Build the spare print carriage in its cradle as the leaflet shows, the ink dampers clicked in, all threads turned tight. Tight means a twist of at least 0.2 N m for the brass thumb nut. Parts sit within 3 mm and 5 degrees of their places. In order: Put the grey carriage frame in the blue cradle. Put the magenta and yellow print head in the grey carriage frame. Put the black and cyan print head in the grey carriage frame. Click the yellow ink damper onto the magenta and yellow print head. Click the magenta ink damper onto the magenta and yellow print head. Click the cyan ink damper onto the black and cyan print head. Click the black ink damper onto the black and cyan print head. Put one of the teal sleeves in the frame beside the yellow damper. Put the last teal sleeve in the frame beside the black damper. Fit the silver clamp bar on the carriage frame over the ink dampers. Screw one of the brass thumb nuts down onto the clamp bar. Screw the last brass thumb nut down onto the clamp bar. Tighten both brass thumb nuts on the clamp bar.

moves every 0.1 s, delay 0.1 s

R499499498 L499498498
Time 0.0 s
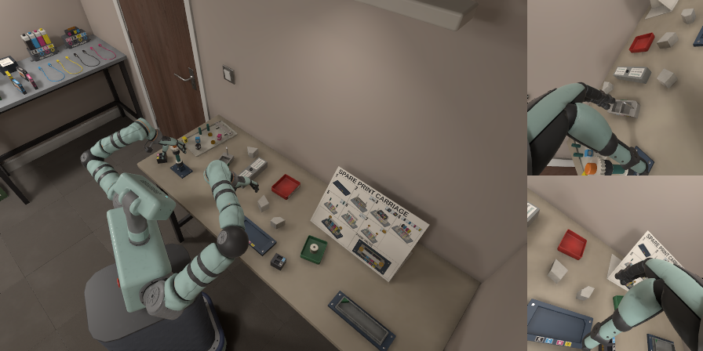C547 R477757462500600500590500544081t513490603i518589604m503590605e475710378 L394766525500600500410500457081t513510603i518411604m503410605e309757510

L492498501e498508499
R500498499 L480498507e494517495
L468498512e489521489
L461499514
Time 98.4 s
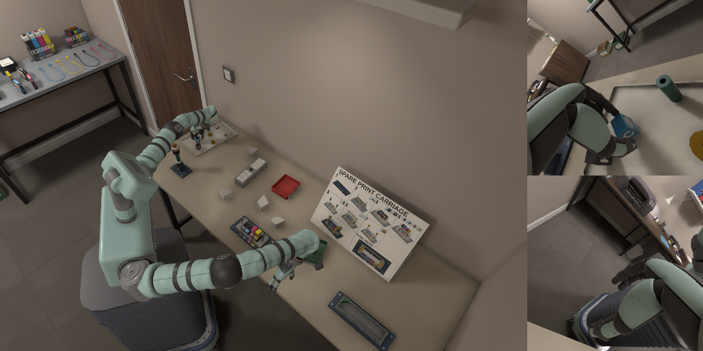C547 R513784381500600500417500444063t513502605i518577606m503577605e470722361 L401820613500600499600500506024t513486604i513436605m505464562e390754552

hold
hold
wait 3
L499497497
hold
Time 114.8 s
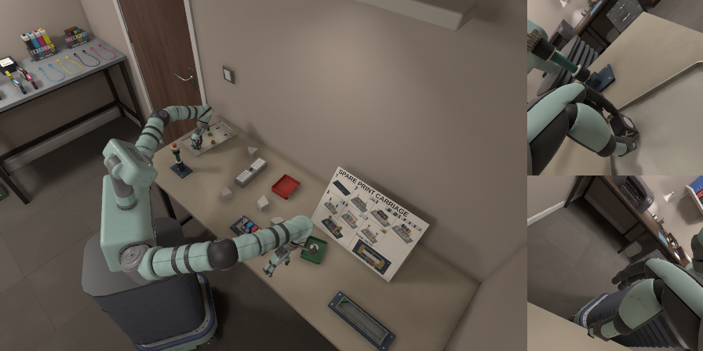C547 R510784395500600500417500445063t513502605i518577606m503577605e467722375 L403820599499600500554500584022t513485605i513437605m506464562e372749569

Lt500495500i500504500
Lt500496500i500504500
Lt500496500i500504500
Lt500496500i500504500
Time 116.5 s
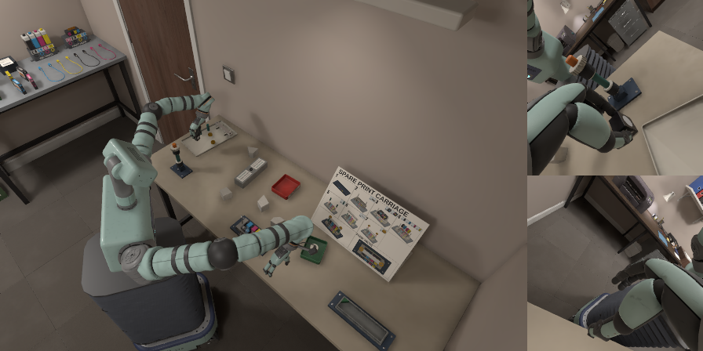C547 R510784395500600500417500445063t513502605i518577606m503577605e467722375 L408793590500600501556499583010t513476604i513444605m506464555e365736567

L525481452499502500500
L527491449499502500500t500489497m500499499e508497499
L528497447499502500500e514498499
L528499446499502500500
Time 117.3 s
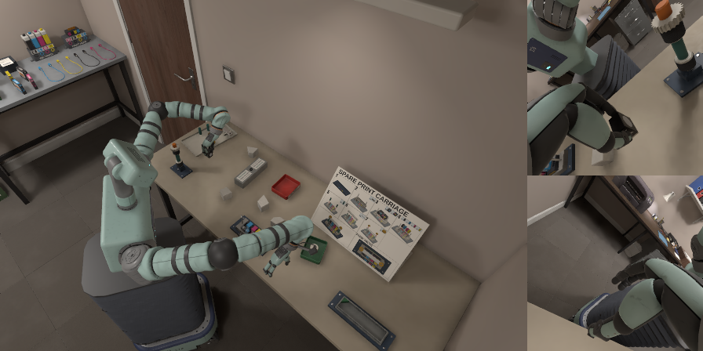C547 R510784395500600500417500445063t513502605i518577606m503577605e467722375 L432789546499600501561500579011t512476604i513444605m506463553e377736566

L528499446499501499500
L527499446499502499500
L527499447
L528499447499501500500
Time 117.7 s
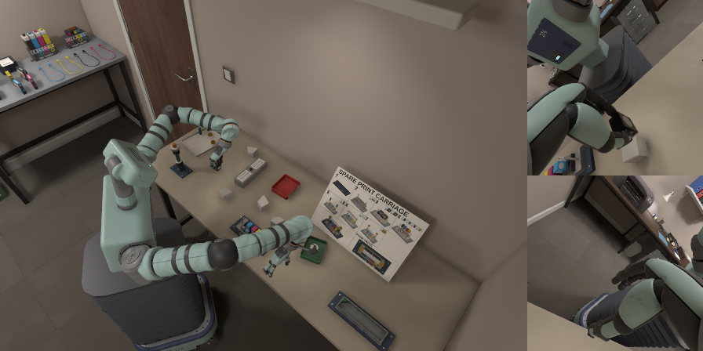C547 R510784395500600500417500445063t513502605i518577606m503577605e467722375 L444789523499600501563499577011t512476604i513444605m506463553e393740562

L528499447499502500500
L527499447
L527499447499501499500
L527499447499501499500
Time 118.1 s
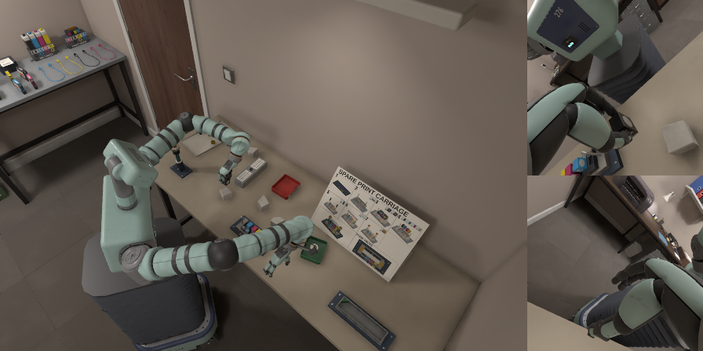C547 R510784394500600500417500445063t513502605i518577606m503577605e467722375 L456789501499600501565500576011t512476604i513444605m506463553e412743552

L527499447499502499500
L527500447
L527501447499501499500
L527503447499502499500
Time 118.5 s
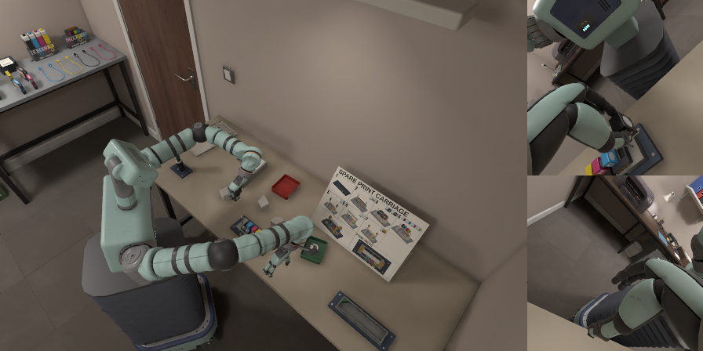C547 R510784394500600500417500445063t513502605i518577606m503577605e467722375 L469789478499600501567500574011t512476604i513444605m506463553e428745534

L525508451
L515525468499501499500
L505540487
L501538497
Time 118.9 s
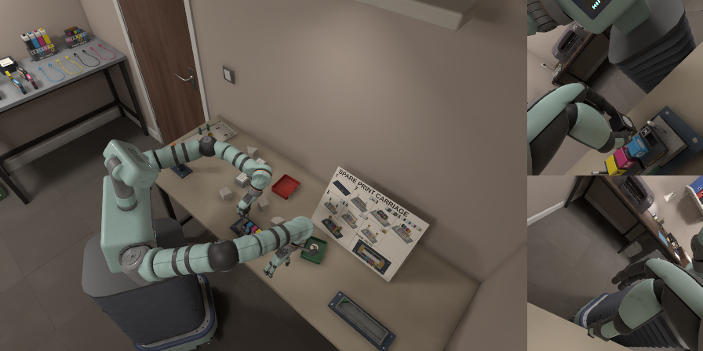C547 R510784394500600501417500445063t513502605i518577606m503577605e467722375 L476799463499600500569501572011t512476604i513444605m506463553e436751520

L499528501500500499500
L498515501
L498504500500500500500
L498499499
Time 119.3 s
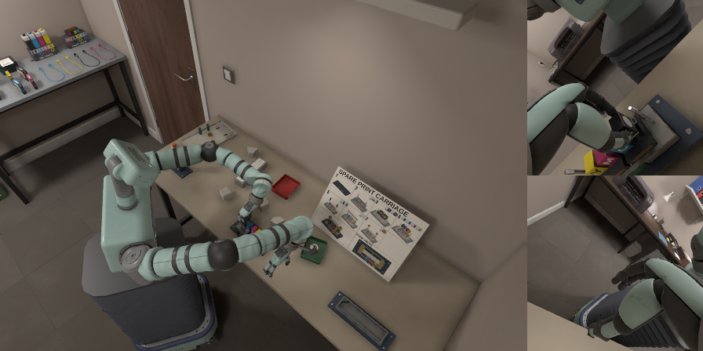C547 R510784394500600501417500445063t513502605i518577606m503577605e467722375 L476808463499600500569500572011t512476604i513444605m506463553e436756519

hold
hold
hold
L498498502
hold
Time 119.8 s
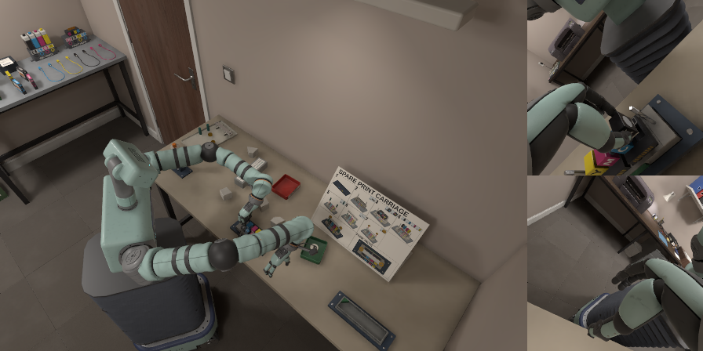C547 R510784394500600501417500445063t513502605i518577606m503577605e467722375 L476808464499600500569501572011t512476604i513444605m506463553e436756519

L498499502
L498499501
Lt502489497
hold
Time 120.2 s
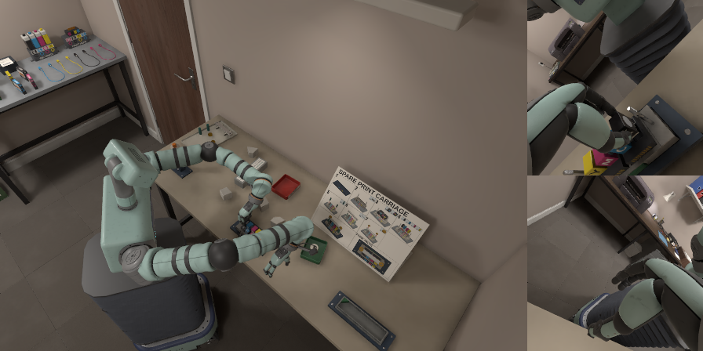C547 R510784394500600501417500445063t513502605i518577606m503577605e467722375 L476808464499600500569501572011t513476604i513444605m506463553e436756520

L499499501499500500500
L500501501498500502500
L500503502497499503500
L499503501
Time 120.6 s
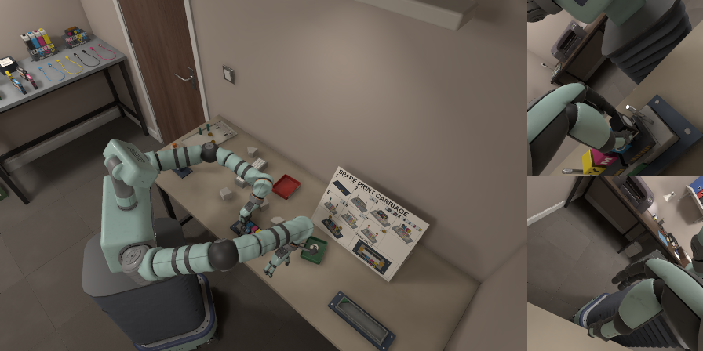C547 R510784394500600501417500445063t513502605i518577606m503577605e467722375 L477809464496600497569504573011t513476604i513444605m506463553e436757519

L499503500
L498503500
L498503500
L498503500
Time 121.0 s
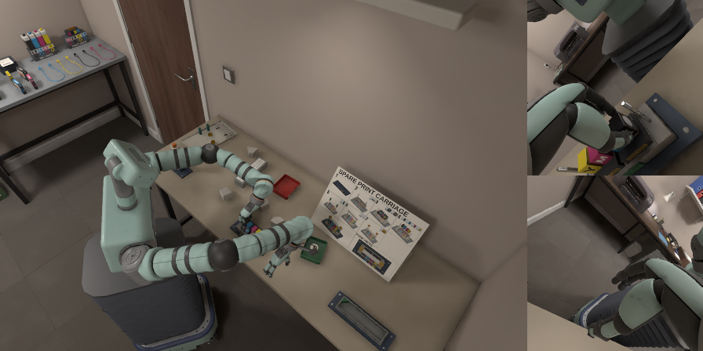C547 R510784394500600501417500445063t513502605i518577606m503577605e467722375 L477811464496600497569505573011t513476604i513444605m506463553e436758519

L498502500
hold
hold
L498500501t502482494i503518494
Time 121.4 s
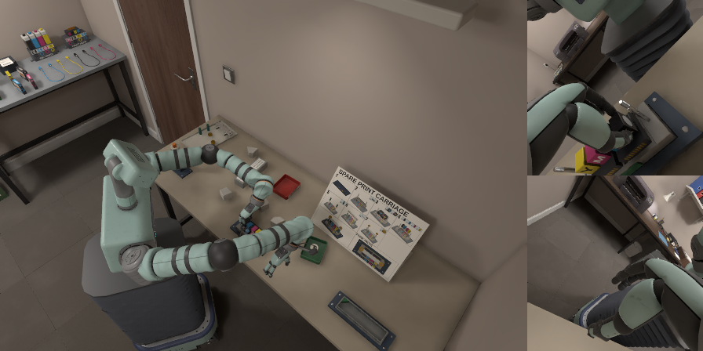C547 R510784394500600501417500445063t513502605i518577606m503577605e467722375 L477811464496600497569505573011t513476604i513444605m506463553e436759519

L498503501t503470488i505529487m500500501
L498506500t504465482i506535481
L498508500i506535481m500499500
L498509500t504465482
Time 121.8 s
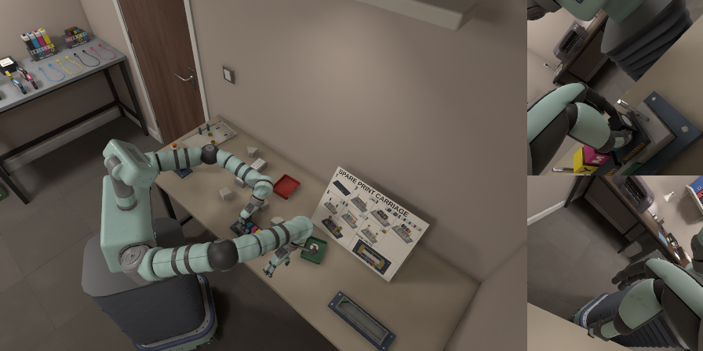C547 R510784394500600501417500445063t513502605i518577606m503577605e467722375 L476812464497600497568505573009t513475604i513445605m506462554e436759519

L499510500t505465482m500500499
L499511500
L498511500
L498512500
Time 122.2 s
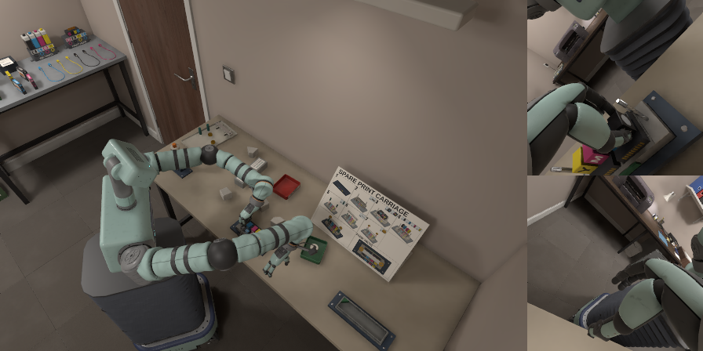C547 R510784394500600501417500445063t513502605i518577606m503577605e467722375 L476813464497600497568505573009t513475604i513445604m506462553e436759518

hold
hold
L498506500t504469486i505530486
L498502500t502486496i502514496
L499501500t500501500i500499500
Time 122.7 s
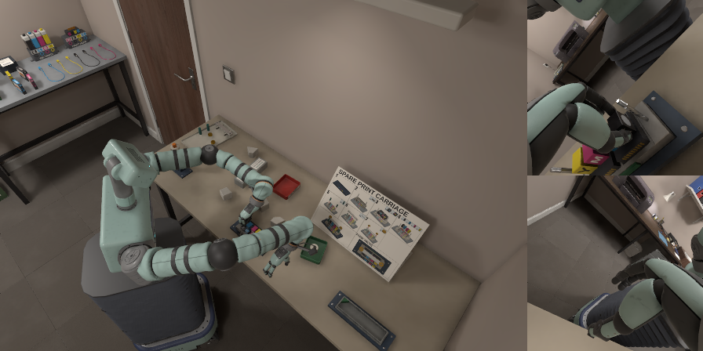C547 R510784394500600501417500445063t513502605i518577606m503577605e467722375 L476812464496600497568505573010t513476604i513445605m506462553e436759519

L498498500
L498487500501500499500t500501500i500499500
L498473500502500498500t500501500i500499500
L497465500502500498500t500504500i500496500
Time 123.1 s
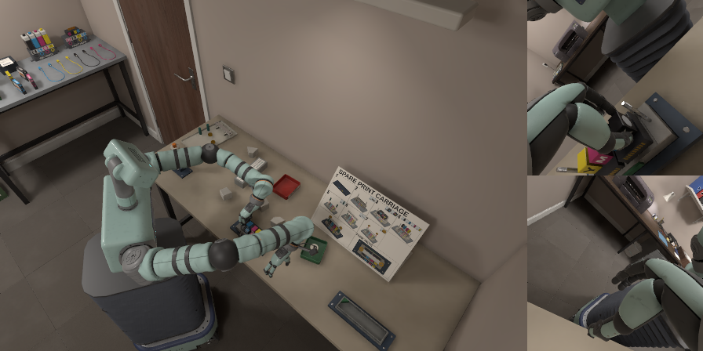C547 R510784394500600501417500445063t513502605i518577606m503577605e467722375 L477807464498600498569503573014t513478604i513442605m506462553e436756520

L497465500502500498500t500508500i500493500m500501504
L498479500t500507500i500495500m500500505
L499493501t500504500i500498500m499500506
Lm499500505
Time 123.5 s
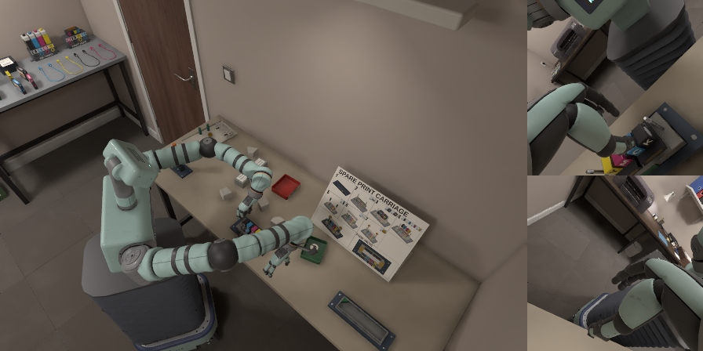C547 R510784394500600501417500445063t513502605i518577606m503577605e467722375 L476798464500600500569500573023t513485604i513436605m506463558e436750520

Lm500501504
L498499500
Lm500500502
hold
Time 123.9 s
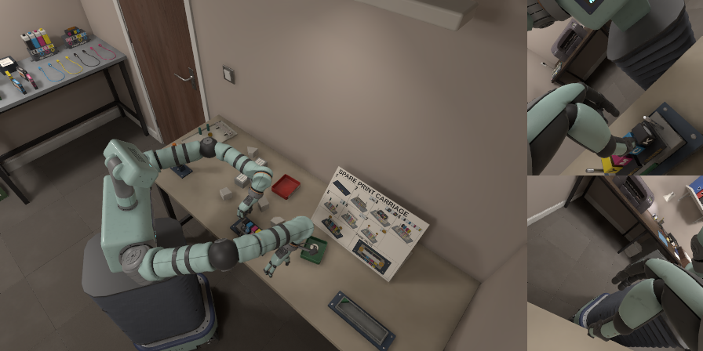C547 R510784394500600501417500445063t513502605i518577606m503577605e467722375 L476798464499600500569500573023t513485604i513436605m505464562e436750520

L497499500
hold
hold
L499499500
hold
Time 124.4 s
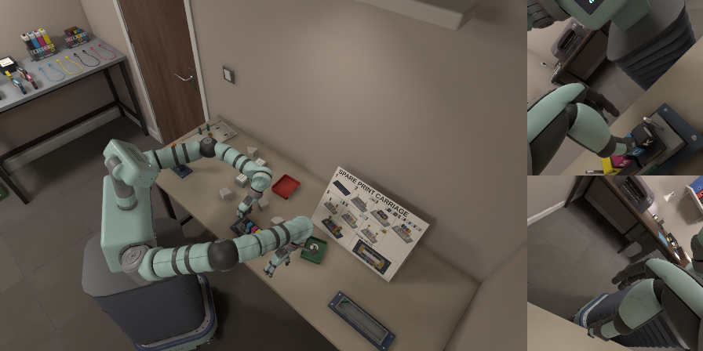C547 R510784394500600501417500445063t513502605i518577606m503577605e467722375 L476798464499600500569500573023t513485604i513436605m505463562e435750520

Lt500500501i500499501
Lt500506502i500492502m500499510
Lt500515501i502483501m499490527
Lt500521499i504479499m498465539
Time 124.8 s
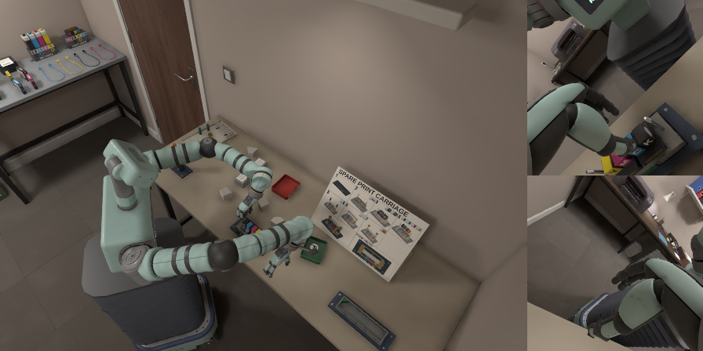C547 R510784394500600501417500445063t513502605i518577606m503577605e467722375 L476798464499600500569500573034t513492606i513428607m505463575e436750520

Lt500519498i504483498m499454532
Li503491498m500459515
Lm500476502
hold
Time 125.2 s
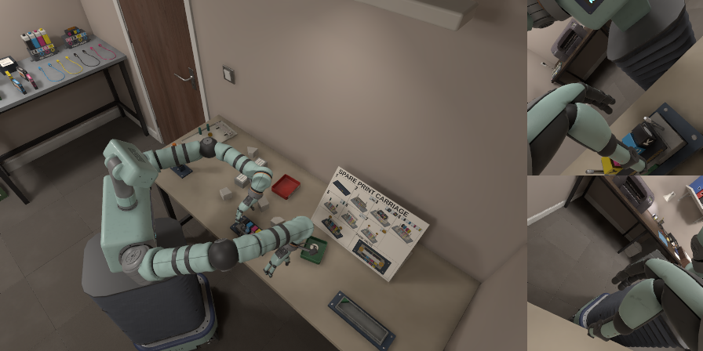C547 R510784394500600501417500445063t513502605i518577606m503577605e467722375 L476798464499600500569500573081t513510603i518412604m504414606e436750520

Lm500496499
L495499507500502500500t500491501i500506501m500506500
L490500519500505500500t500485501i500511501m500512500
L484501533500508500500t500485501i500513501m500512500
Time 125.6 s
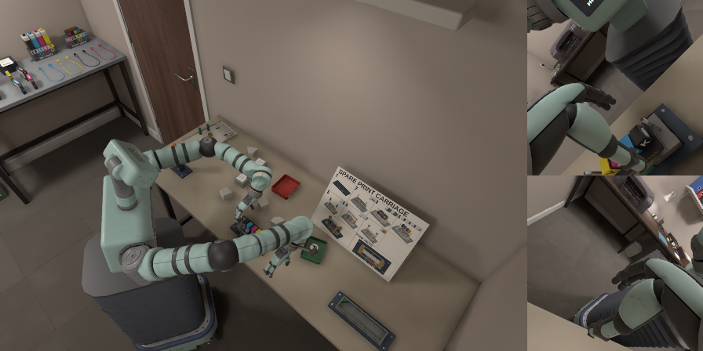C547 R510784394500600501417500445063t513502605i518577606m503577605e467722375 L475798468499600500571500570072t513502604i518418606m504417605e434750523

L478501545500512500500t500488500i500511500m500512500
L475502552500514500500t500488500i500511500m500512500
L474503555500514500500t500487500i500510500m500512500
L474502556500515501500t500495500i500511500m500511500
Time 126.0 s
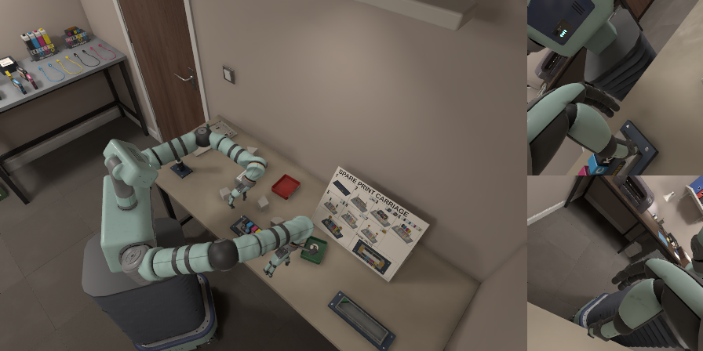C547 R510784394500600501417500445063t513502605i518577606m503577605e467722375 L465800489500600500583500555042t513487605i518432606m504432605e425746538

L474502555501515501500t500497500i500505500m500505500
L474502555501515500500t500501500m500501500
L474502555501515500500t501490498i500507498m500503499
L474502555501515501500t500499500i500503500m500502500
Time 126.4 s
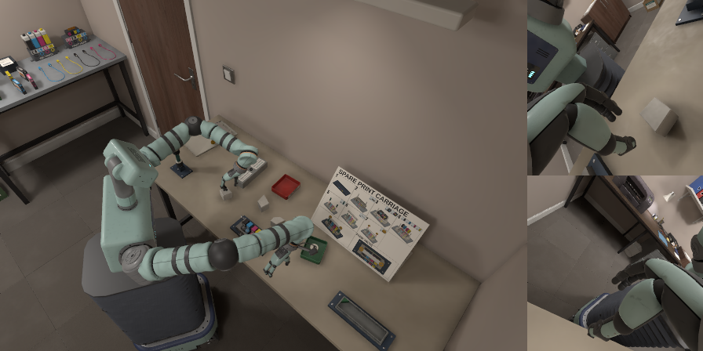C547 R510784394500600501417500445063t513502605i518577606m503577605e467722375 L454801514501600500594499535032t513483604i518439605m504438605e414740550

L474502555501515501500t500494499i500505499m500503499
L474502555501515501500t501482495i500512497m500507498
L474502555501515501500t500501500i500498500m500500501
L474502555501515500500m500498501
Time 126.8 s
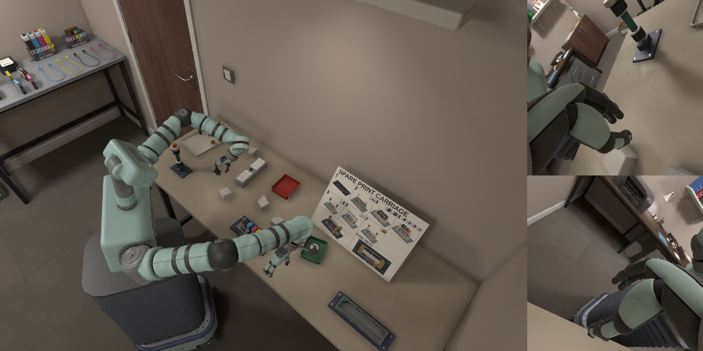C547 R510784394500600501417500445063t513502605i518577606m503577605e467722375 L443803539500600500599500513013t513471602i518448604m504443604e401735557

L474502555501515500500
L475502555501515500500
L475502555501515500500
L474502555501515500500
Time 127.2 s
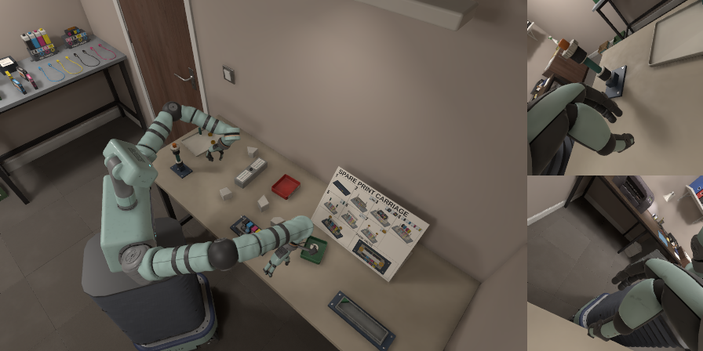C547 R510784395500600500417500445063t513502605i518577606m503577605e467722375 L432805563500600500600500491029t513481604i518440605m504440605e389731562

L474502555501515500500
L475502555501515500500
L475502555501515500500
L475501555502515500500
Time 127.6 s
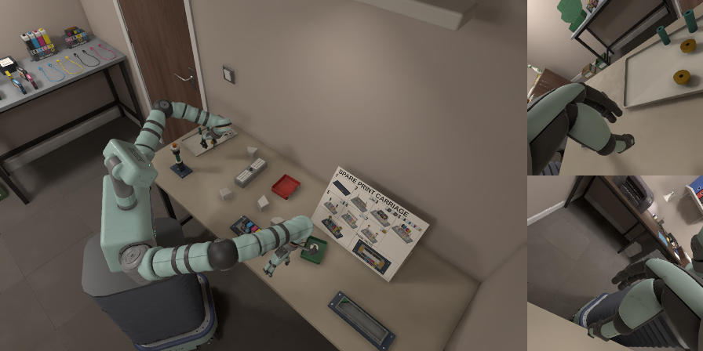C547 R510784395500600500417500445063t513502605i518577606m503577605e467722375 L421807588500600499595500469029t513481604i518440605m504440605e378731565

L475501555502515500500
L474502555501515500500
L474502555501515500500
L475502554502514499500
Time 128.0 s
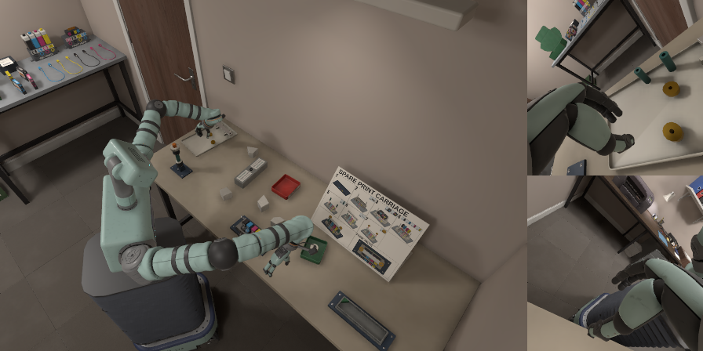C547 R510784395500600500417500445063t513502605i518577606m503577605e467722375 L410808612500600499586500449029t513481604i518440605m504440605e371734566

L477502551502514499500
L480504543502513500500
L485508531501509500500
L492507518501506500500
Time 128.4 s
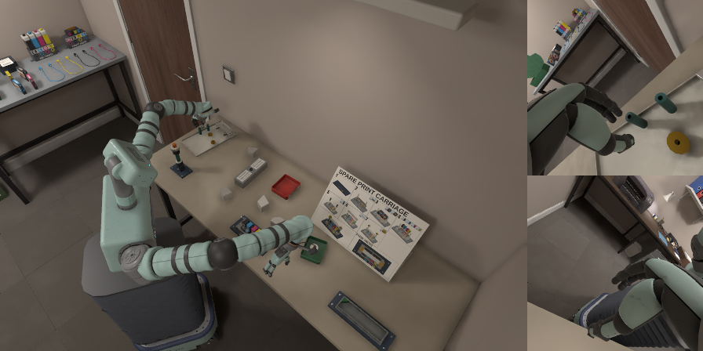C547 R510784395500600500417500445063t513502605i518577606m503577605e467722375 L402812631500600499576500435029t513481604i518440605m504440605e370738567

L497502507
hold
hold
hold
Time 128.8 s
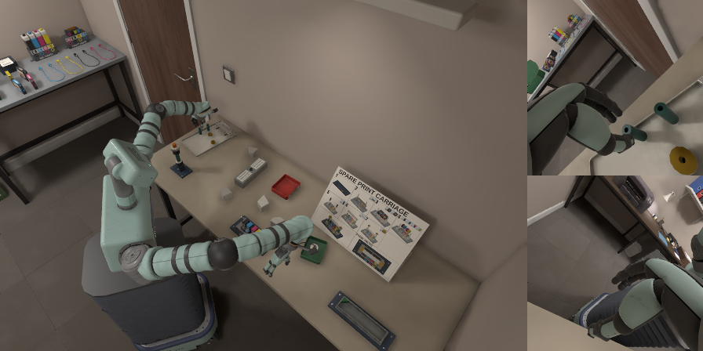C547 R510784395500600500417500445063t513502605i518577606m503577605e467722375 L401813633500600500574500433029t513481604i518440605m504440605e370738567

hold
hold
L501497497
L501497497
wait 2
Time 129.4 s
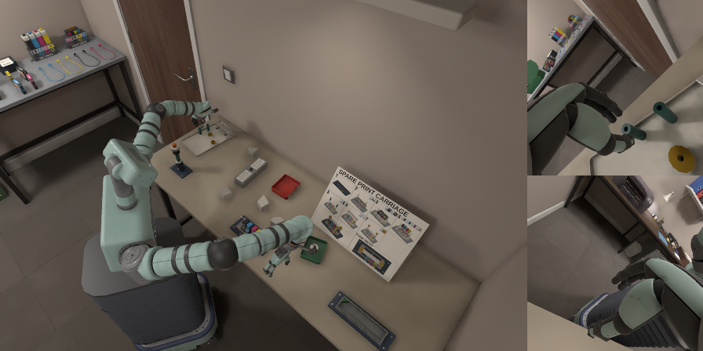C547 R510784395500600500417500445063t513502605i518577606m503577605e467722375 L401813633500600500574500433029t513481604i518440605m504440605e370738567

L499504499
L499509498
L500509498500500499500
L500507498
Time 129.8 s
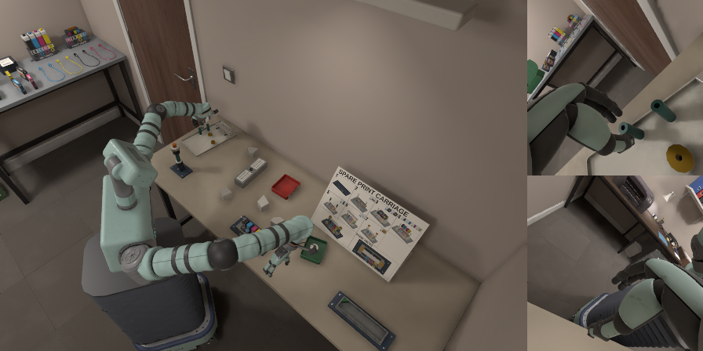C547 R510784395500600500417500445063t513502605i518577606m503577605e467722375 L401816633500600500574500433029t513481604i518440605m504440605e371740568

L499503499
hold
hold
hold
hold
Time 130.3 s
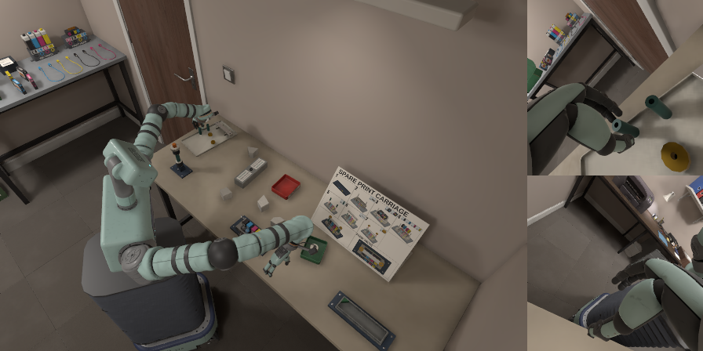C547 R510784395500600500417500445063t513502605i518577606m503577605e467722375 L402818633501600500574500433029t513481604i518440605m504440605e371740568

Lt500496500i500504500m500505500
hold
Lt500496500i500504500m500505500
Lt500497500i500504500m500505500
Lt500497500i500504500m500505500
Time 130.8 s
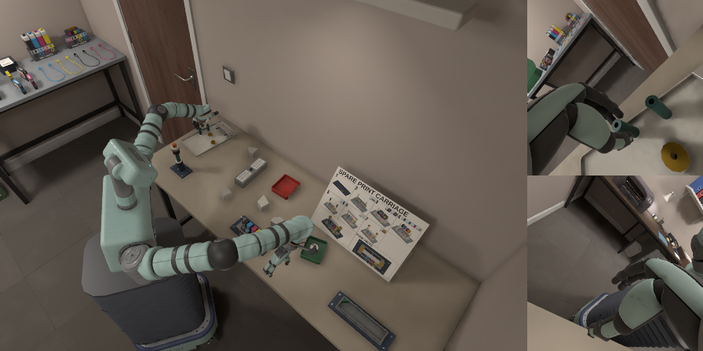C547 R510784395500600500417500445063t513502605i518577606m503577605e467722375 L402818633501600500574500433020t513477604i518444605m504446605e371740568

Lt500497500i500504500m500505500
Lt500497500i500504500m500505500
Lt500497500i500504500m500505500
Lt500496500i500505500
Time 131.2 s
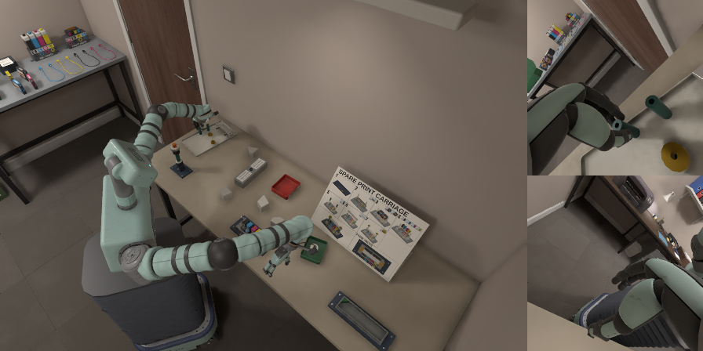C547 R510784395500600500417500445063t513502605i518577606m503577605e467722375 L402818633501600500574500433012t513474604i518449605m504451606e371740568

Lt500501500i500505500m500500499
Lt500498500i500501500m500502499
Lt500493498i500502498m500503498
Lt500490497i500503498m500504499
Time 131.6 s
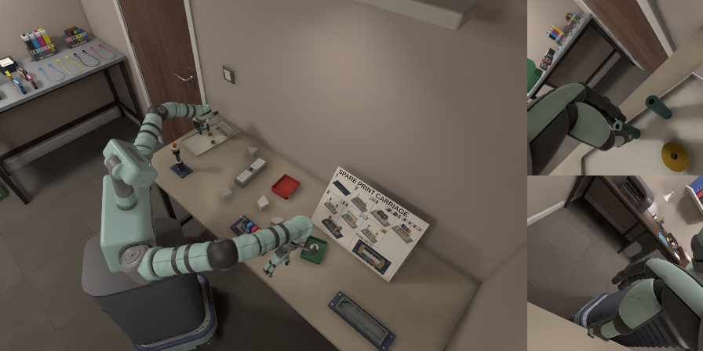C547 R510784395500600500417500445063t513502605i518577606m503577605e467722375 L402818633501600500574500433011t513475605i518451605m503452605e371740568

hold
L499491498t500492498i500504499m500504499
L500477497
L502463495
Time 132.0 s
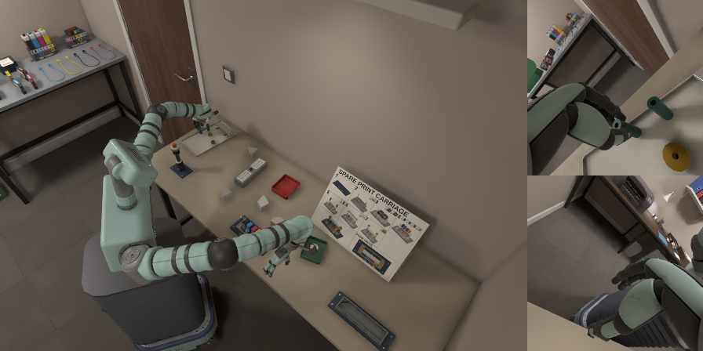C547 R510784395500600500417500445063t513502605i518577606m503577605e467722375 L402813633501600500574500433009t514473604i518451605m503452606e370738567

L505452492
L511448485t500492498i499506498m501505498
L519451476t500491497e499482495
L527462467t500490497i499506498
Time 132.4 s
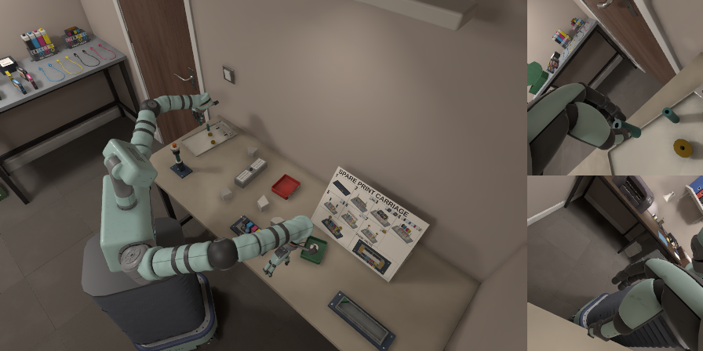C547 R510784395500600500417500445063t513502605i518577606m503577605e467722375 L407793626501600500574499433008t514473604i518452605m504453606e365731566

L535476460
L538488456
L539495454
L539498453499504500500
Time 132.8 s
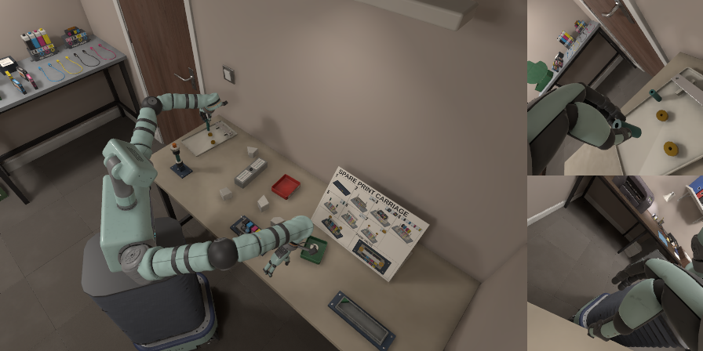C547 R510784395500600500417500445063t513502605i518577606m503577605e467722375 L423787608501600501574500433008t514473604i518452605m504453606e372727564

L539498453499511500500
L539498453500515500500
L539498454500516500500
L538498454499517500500
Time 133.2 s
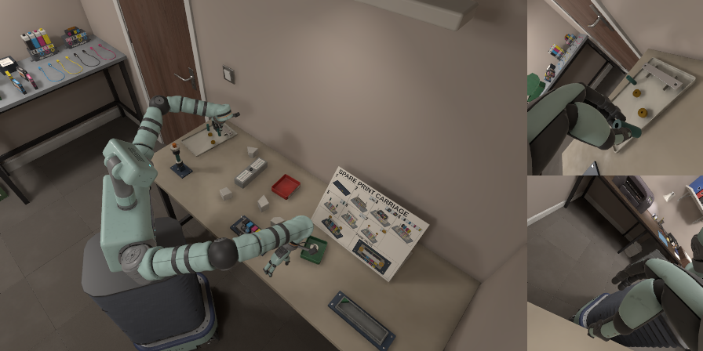C547 R510784395500600500417500445063t513502605i518577606m503577605e467722375 L441786588500600501559501419008t514473604i518452605m504453606e382724561

L537499452499517500500
L534499451499516500500
L532498450499516500500
L529498449500517499500
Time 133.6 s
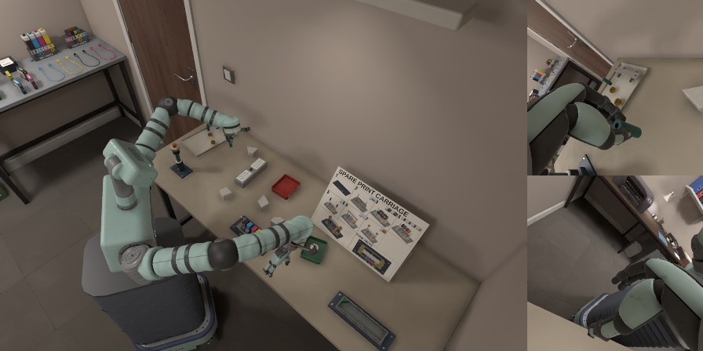C547 R510784395500600500417500445063t513502605i518577606m503577605e467722375 L457787567500600500536500407008t514473604i518452605m504453606e394722556

L526498447500517499500
L524498446499516500500
L522498445499516500500
L521498445499516500500
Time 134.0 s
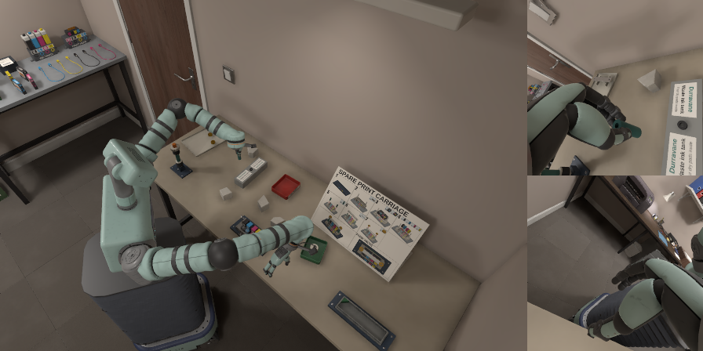C547 R510784394500600500417500445063t513502605i518577606m503577605e467722375 L468786543500600500511500401008t514473604i518452605m504453606e405720549

L521498445499516500500
L521498445499517499500
L521499445500517499500
L521499445500516500500
